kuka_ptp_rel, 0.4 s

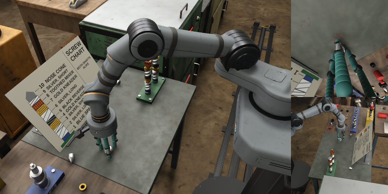R joints 24 -52 68 80 -9 38 107, 582 142 16, -1 0 -100, -100 -3 1, 47. Torso joints 820. Base. Camera 265 612 841, 23 -67 -70, -95 -32 -1

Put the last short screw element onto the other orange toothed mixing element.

GRIP(25.7)
